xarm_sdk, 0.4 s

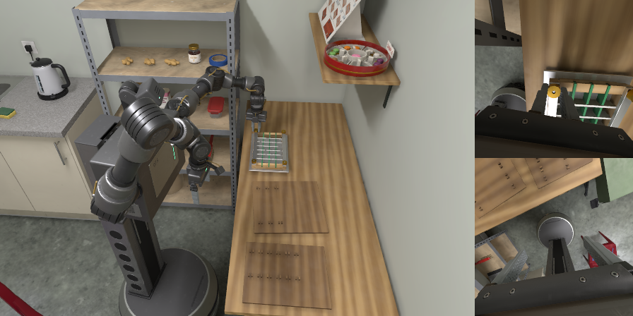R 289 -40 331, 0 0 -100, 0 -100 0, 110. L 329 727 64, 0 0 -100, 100 3 0, 23. Base. Camera 654 -867 1268, -20 73 -66, 97 26 -1
right.set_servo_cartesian([288.7, -39.9, 330.7, 180.0, 0.0, 0.0])
right.set_gripper_position(850)
left.set_servo_cartesian([329.5, 726.9, 64.4, 179.9, 0.0, 91.6])
left.set_gripper_position(180)
base.move(0.0, 0.0, 0.0)

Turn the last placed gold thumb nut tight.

right.set_servo_cartesian([288.9, -40.1, 330.6, 180.0, 0.1, 0.0])
left.set_servo_cartesian([329.5, 725.8, 64.1, 179.9, 0.0, 38.5])
left.set_gripper_position(2)
